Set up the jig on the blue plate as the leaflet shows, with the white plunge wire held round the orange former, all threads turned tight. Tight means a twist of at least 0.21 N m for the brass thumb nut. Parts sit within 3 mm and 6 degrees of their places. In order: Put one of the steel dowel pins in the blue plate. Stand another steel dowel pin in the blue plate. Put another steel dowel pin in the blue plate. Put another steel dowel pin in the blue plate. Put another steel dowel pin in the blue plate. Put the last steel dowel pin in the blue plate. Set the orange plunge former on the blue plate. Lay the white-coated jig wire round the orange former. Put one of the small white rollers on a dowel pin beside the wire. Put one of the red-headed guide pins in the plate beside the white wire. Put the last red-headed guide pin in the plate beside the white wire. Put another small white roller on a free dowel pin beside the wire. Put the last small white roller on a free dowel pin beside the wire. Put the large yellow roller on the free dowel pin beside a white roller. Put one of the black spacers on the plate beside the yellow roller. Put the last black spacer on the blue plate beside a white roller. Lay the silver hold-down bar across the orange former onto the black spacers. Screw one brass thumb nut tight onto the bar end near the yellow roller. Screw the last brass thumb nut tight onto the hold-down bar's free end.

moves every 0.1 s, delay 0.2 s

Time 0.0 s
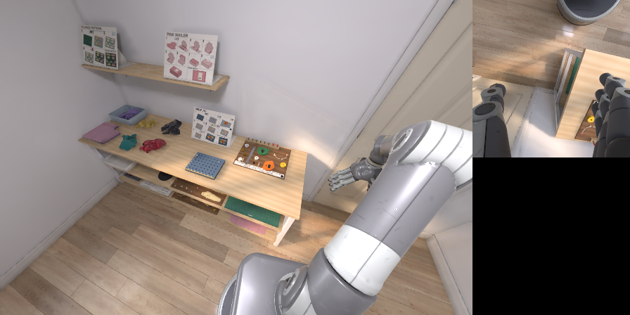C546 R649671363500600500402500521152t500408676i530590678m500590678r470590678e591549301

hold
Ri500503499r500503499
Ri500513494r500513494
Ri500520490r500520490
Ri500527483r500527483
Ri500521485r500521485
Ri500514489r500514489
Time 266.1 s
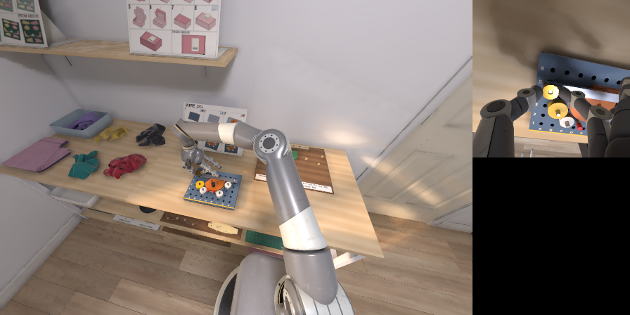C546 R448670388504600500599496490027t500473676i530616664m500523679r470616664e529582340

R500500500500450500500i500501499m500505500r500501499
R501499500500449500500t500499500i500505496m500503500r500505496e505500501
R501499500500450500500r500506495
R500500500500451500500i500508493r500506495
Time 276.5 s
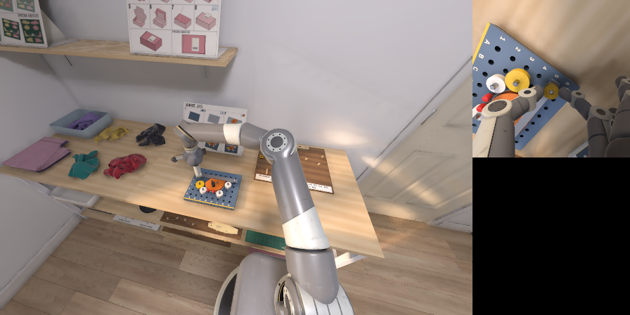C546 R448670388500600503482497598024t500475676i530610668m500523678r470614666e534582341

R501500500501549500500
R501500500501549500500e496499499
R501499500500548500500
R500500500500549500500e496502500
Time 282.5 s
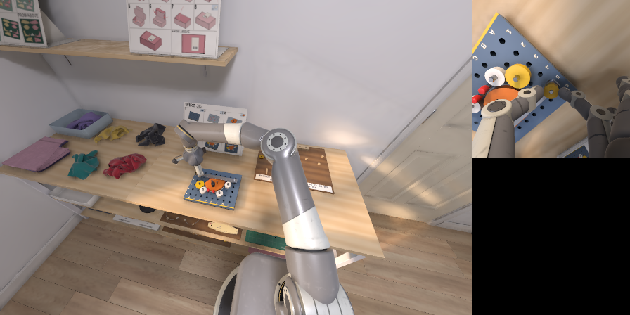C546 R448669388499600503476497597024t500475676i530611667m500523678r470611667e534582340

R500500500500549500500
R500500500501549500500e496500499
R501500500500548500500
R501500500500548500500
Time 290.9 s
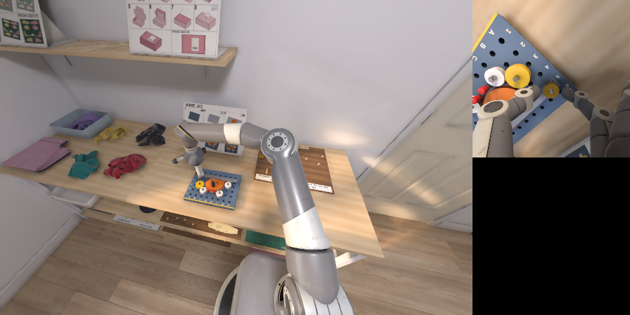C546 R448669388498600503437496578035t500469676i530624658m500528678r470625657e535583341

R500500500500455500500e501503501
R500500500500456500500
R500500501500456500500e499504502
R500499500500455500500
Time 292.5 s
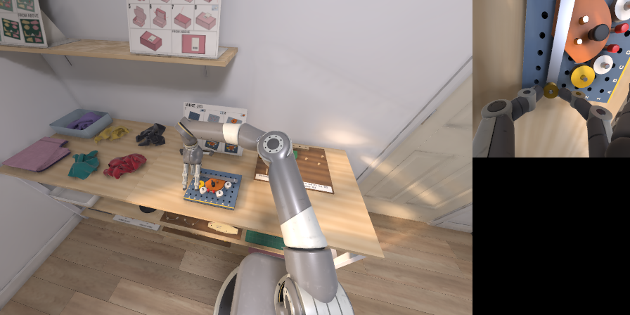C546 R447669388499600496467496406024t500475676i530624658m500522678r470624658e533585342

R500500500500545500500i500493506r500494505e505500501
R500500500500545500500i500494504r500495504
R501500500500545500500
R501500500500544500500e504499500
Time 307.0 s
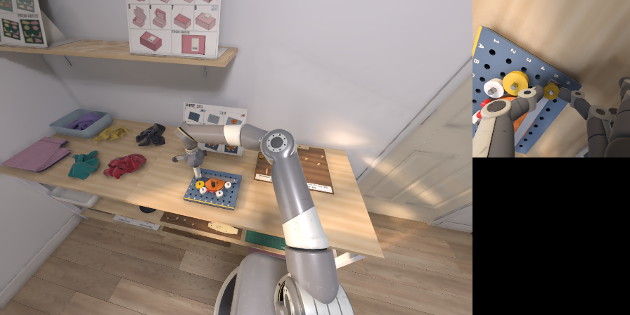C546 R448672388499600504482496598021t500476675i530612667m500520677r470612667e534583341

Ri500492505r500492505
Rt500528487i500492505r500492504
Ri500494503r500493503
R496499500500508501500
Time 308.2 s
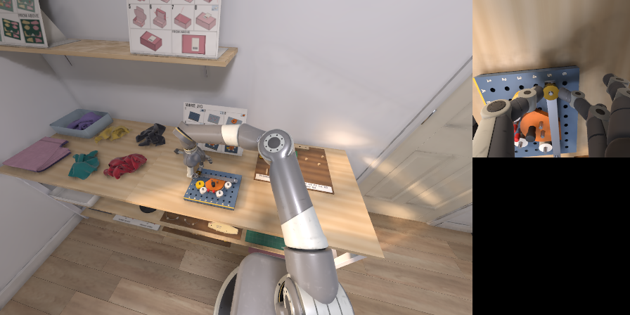C546 R448672388501600503535496594022t500476675i530595676m500521677r470594676e533583341

Rt500506498m500490497
Rt500499500m500501500
Rt500498500m500502500
R499500500t500497500m500503500
hold
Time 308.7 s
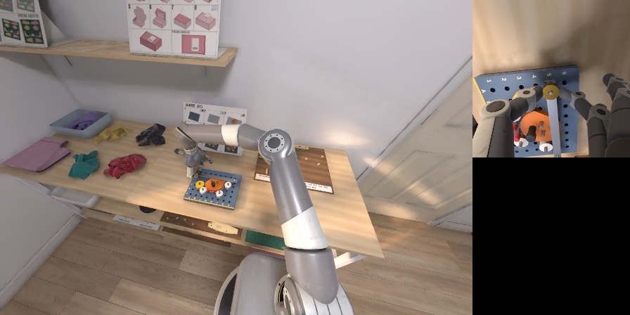C546 R448671388501600503536496593027t500474675i530595676m500523678r470594676e533583341

Rt500498500
Ri500502499m500502500r500502499
Ri500515492m500502500r500515492
Ri500520489m500502500r500517491
R501496500i500519488r500516490
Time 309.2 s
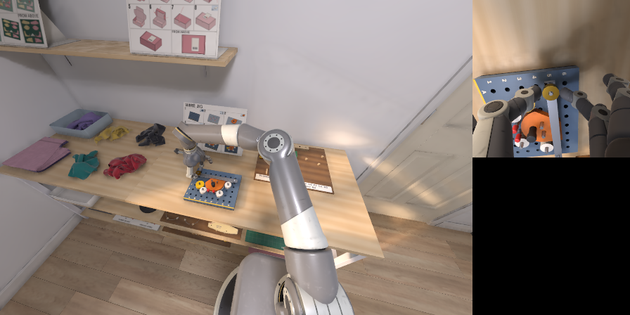C546 R448671388501600503537496593032t500471675i530599674m500526678r470599674e533583341

R502484500500499500500t500499501i500515489m500501500r500515489
R505473502500496500500t500498501i500510492m500502500r500513490
R519474508500488500500i500507494m500502500
R533482514500479500500r500505496
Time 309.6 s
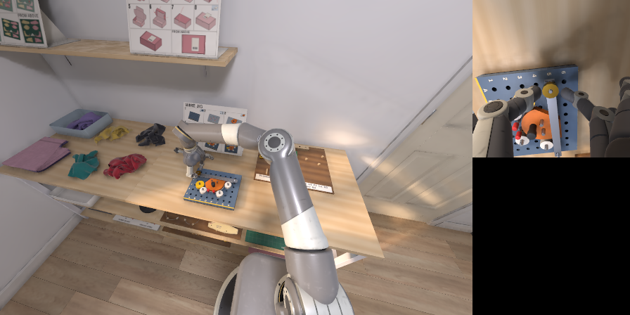C546 R449665388501600504534496594035t500470676i530621660m500528678r470619661e534580339

R542491518500473500500t500499500e534495500
R546498519500471500500
R548503520499470500500
R548503520499469500500
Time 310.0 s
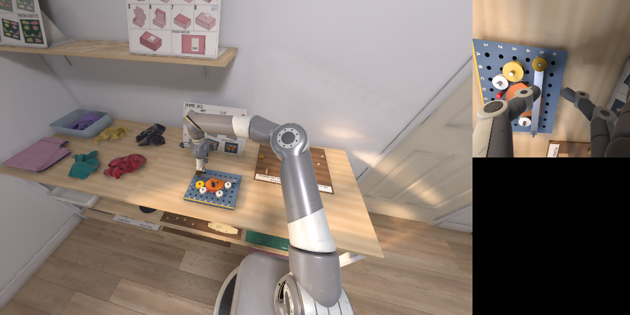C546 R463660394500600504502496600037t500469676i530624657m500529678r470624657e547576339

R547504520500469500500e531503498
R547504520500470499500e529506498
R548504520500470499500
R548503520500469500500
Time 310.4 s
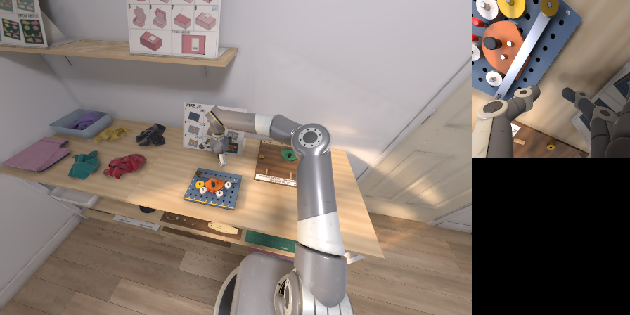C546 R487662404498600503451496587037t500469676i530624657m500529678r470624657e561577338

R548503520500469500500
R547504520500470499500
R546504520500470499500e518509498
R547504520500470500500e518511499
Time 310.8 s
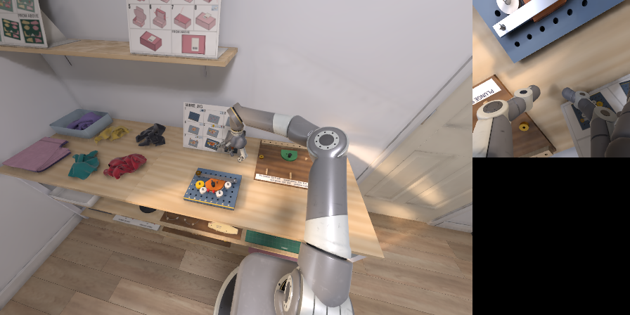C546 R508664413497600502417496555037t500469676i530624657m500529678r470624657e571579336

R548504520500469500500e514509499
R547504520500470499500e511510499
R544508518500471499500
R539512516500474500500
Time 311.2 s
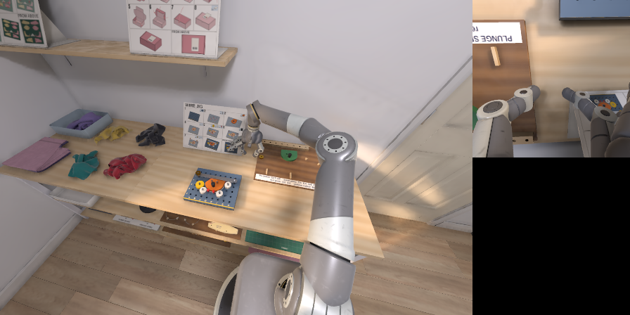C546 R526665421496600500401496517037t500469676i530624657m500529678r470624657e578584336

R526518512501483500500
R514521506501491499500
R505514503
R501504501500499499500
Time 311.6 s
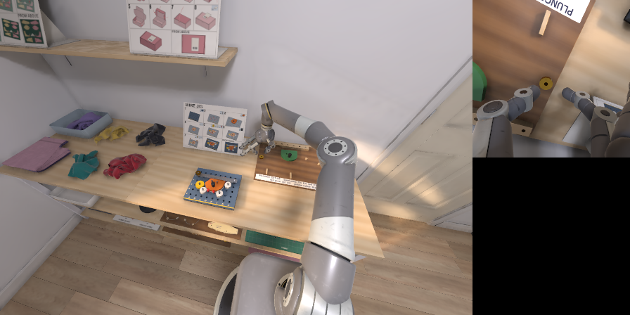C546 R541672427496600499401495484037t500469676i530624657m500529678r470624657e580589337

hold
R500499499
R500501499
R500504499
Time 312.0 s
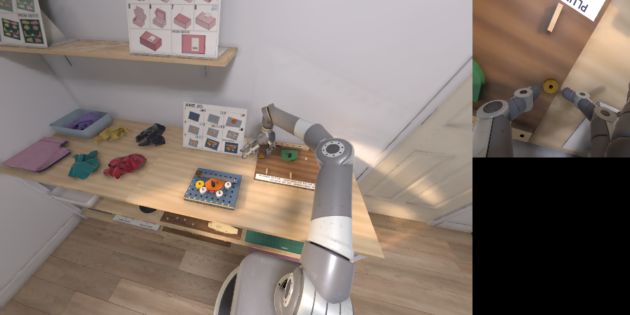C546 R542674427497600499402497482037t500469676i530624657m500529678r470624657e580590337

R500508499
R500510500
R500510500
R500508500
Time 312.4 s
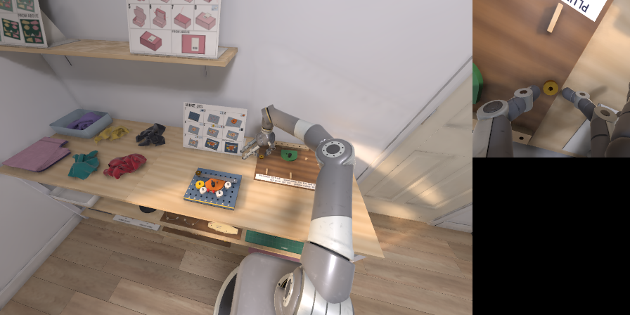C546 R542676427497600499402497482037t500469676i530624657m500529678r470624657e580591338

R500505500t500505500m500495500
hold
Rt500506500m500495500
Rt500505500m500495500
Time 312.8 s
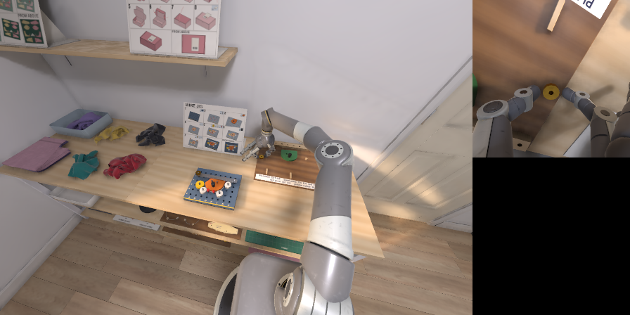C546 R542679427497600499402497482034t500470676i530624657m500527678r470624657e581592338

Rt500505500m500495500
Rt500506500m500499500
Rt500503499i500499501m500496499r500499501
Rt500505498i500493506m500492497r500493506
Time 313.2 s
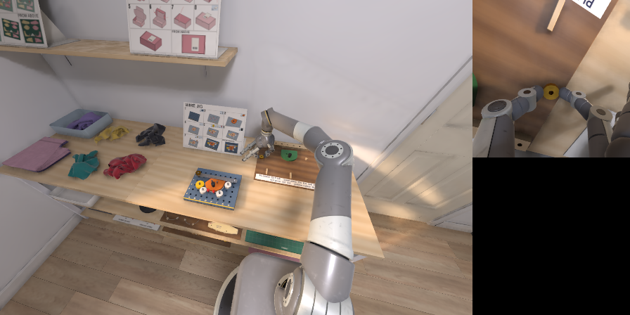C546 R542679427497600499402497482025t500476676i530624657m500524679r470624657e581592338

Rt500504498m500491497
Rt500506498i500492506m500490497r500492506
R499498499i500492506r500492506
R495488495500496501500i500492506r500492506
R490478488500490501500i500492505r500492505e506487493
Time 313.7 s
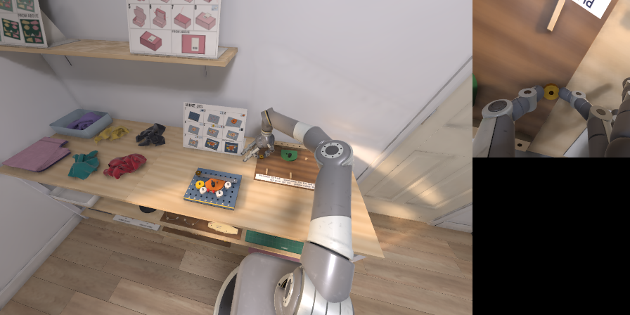C546 R542679427497600499402497482023t500476676i530615665m500522678r470615665e581592338

R482479478500483500500i500492505r500492505e507483491
R475485470500476500500e508483490
R471489466500473500500i500493504r500494504
R472490466500472500500
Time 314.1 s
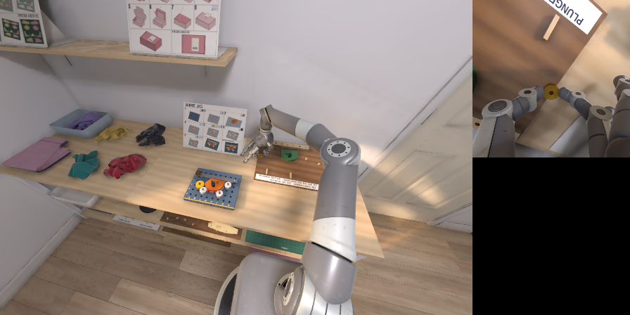C546 R535672420497600499407496463023t500476676i530606670m500522678r470606670e584585334

R471490466499472500500
R471491466499472500500e500488494
R471491465499472500500r500501499e500489494
R471490466499473500500e498489495
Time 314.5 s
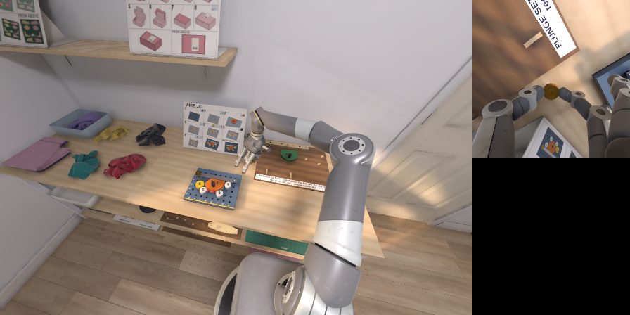C546 R523667405498600498431497427023t500476676i530601674m500522678r470602674e585578330

R471490466499473500500e496490496
R471491466499473500500r500498501
R471492466500473501500
R473496468500474501500
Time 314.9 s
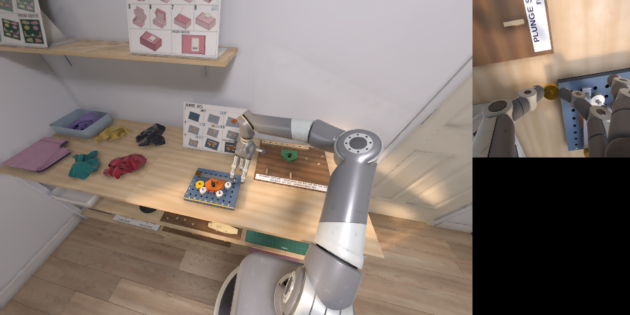C546 R510663389499600497468497405023t500476676i530601674m500522678r470602673e583573328

R480505476499481500500
R488512486499489500500e497507506
R495509494499495500500
R499502499
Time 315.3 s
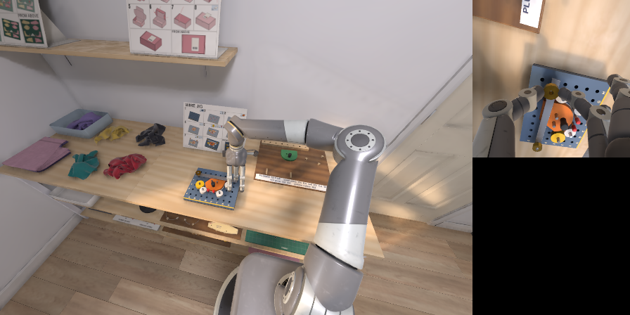C546 R499664377501600497503497400023t500476676i530601674m500522678r470600674e581572329

hold
R500500500
R500500500500500501500
R500501500
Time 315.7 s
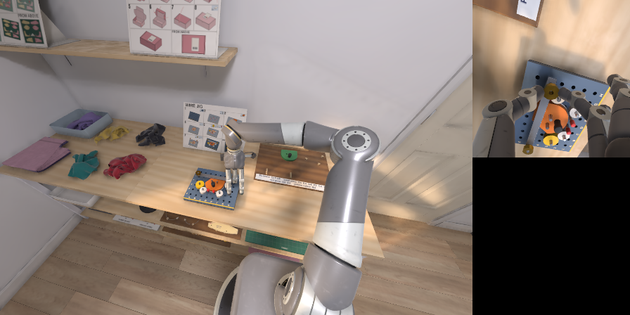C546 R499665376501600496504496400023t500476676i530601674m500522678r470600674e581572329

R500503500
R500504500
R500504500
R500504500
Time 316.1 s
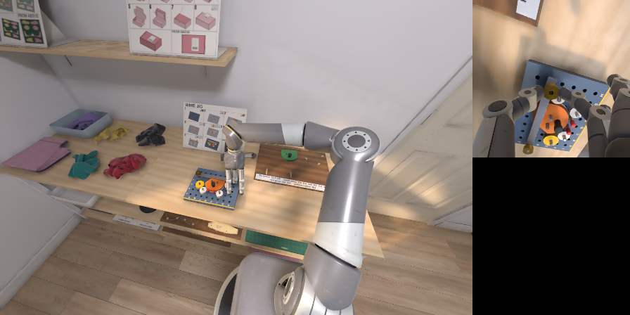C546 R499666377500600496504496400023t500476676i530601674m500522678r470600674e581573329

R500505500
R500506500
R500505500
hold
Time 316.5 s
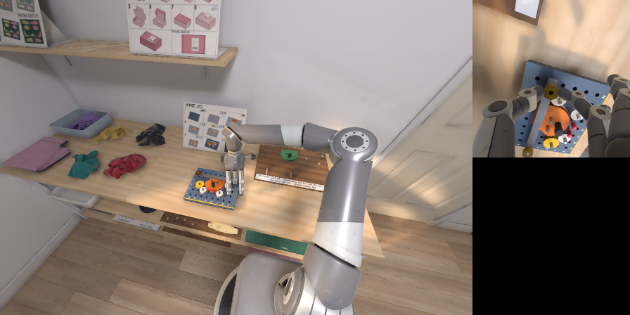C546 R499668377500600496504496400023t500476676i530601674m500522678r470600674e581574330

R500500500
hold
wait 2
R500501499500503500500t500505499i500501499m500493498r500501499
R500501499500520500500i500502499r500503498e502502500
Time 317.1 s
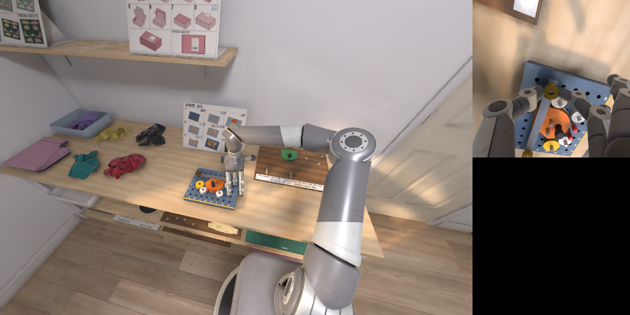C546 R499669377500600496504496400023t500476676i530601674m500522678r470600674e581575330

R500501499500538500500t500504499i500504498r500504497
R500501500500545500500i500505497m500494499r500505497e504501499
R500500500500546500500r500504498
R500501500500547500500i500504498r500504498e504500498
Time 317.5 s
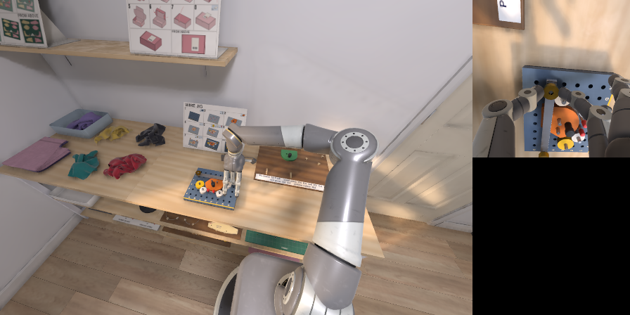C546 R499669377498600497466497406024t500475676i530603672m500522678r470603672e582575330

R500501499500547500500i500503498
R500500500500547501500r500502499
R500500500500546501500i500502499r500502499e503499498
R500501499500545500500r500502499
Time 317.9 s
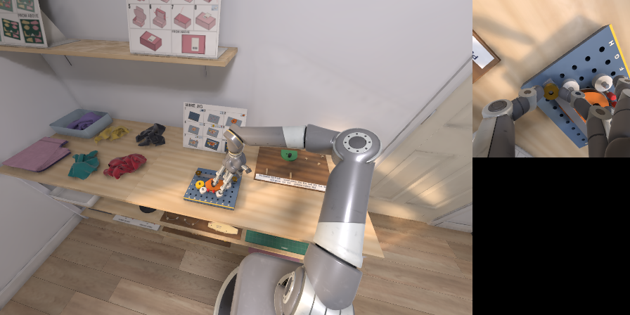C546 R499669377497600499408497460024t500475676i530608669m500522679r470608669e583573328

R500501500499544500500e500498499
R500500500500544500500
R500500500500545500500e500498499
R500500500500546500500
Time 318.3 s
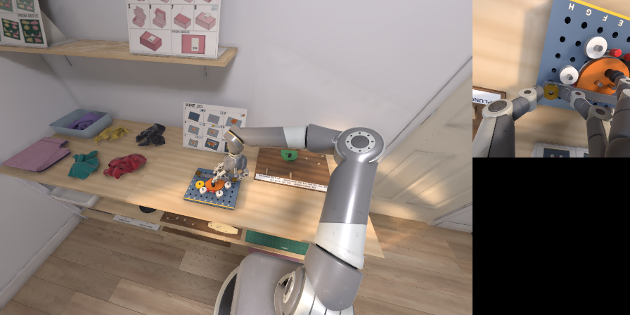C546 R499669377497600501404497528024t500475676i530610668m500522679r470610668e583572328

R500501500500546501500e498498499
R500500499500546500500
R500500500500546500500e496497500
R499501500500547500500
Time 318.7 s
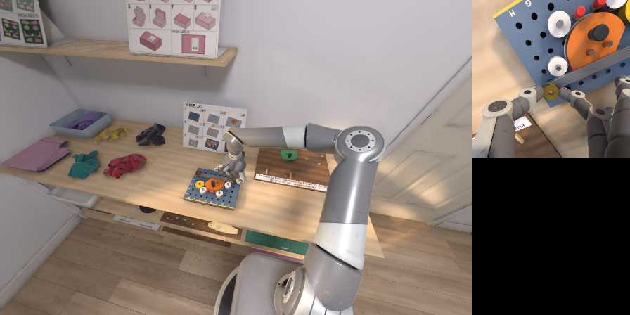C546 R499669377498600503438496578024t500475676i530610669m500522679r470610668e581570327

R500500500500547500500e496498501
R500500500500547500500
R500500500500548500500
R500500500500548500500e495498501
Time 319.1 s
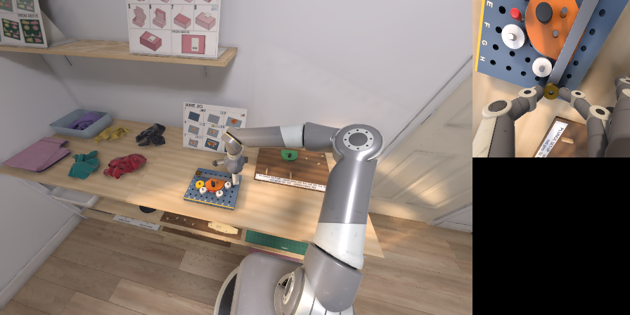C546 R499669376501600503515497599024t500475676i530610669m500522679r470610668e579569328

R500500500501548500500
R500500500501548500500e496499501
R500500500500549500500
R500501500500549500500t500503499i500500499m500495498
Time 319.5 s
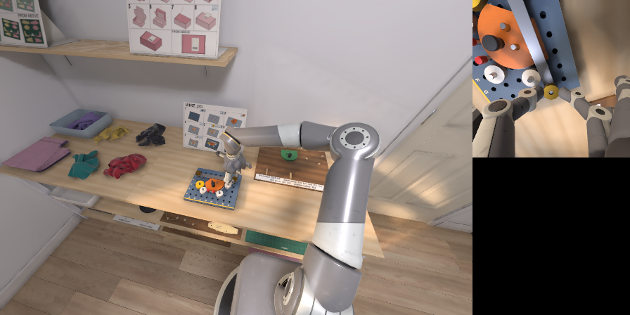C546 R499669376503600503572496570024t500475676i530610669m500522679r470610668e577568328

R500501500500550500500t500501499i500500499m500498499e486485495
R500500500500549500500t500499500i500501500m500501500e476471488
R500500500500517500500t500498500i500501500m500502500e481477489
R500499500500475500500t500497500m500503500
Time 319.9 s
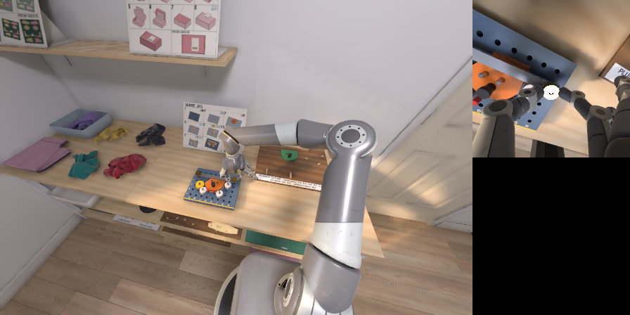C546 R499670376504600499600496492025t500474676i530610668m500523679r470610668e570561325

R501500500500453500500t500496500m500504500
R501500500500449500500t500496500i500506496m500505500r500506496e509505501
R500500500500450500500i500510493m500503500r500510492
R500500500500450500500i500510492r500511491e509505501
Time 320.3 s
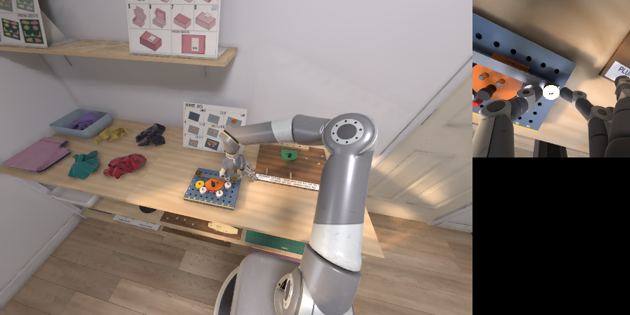C546 R499670377504600501589496545033t500471676i530612667m500528679r470611668e571560325

R500499499500451500500i500507494r500509493
R500500500500452500500i500505496e509506501
R500500500500452500500r500503498
R501500500499452500500i500504496
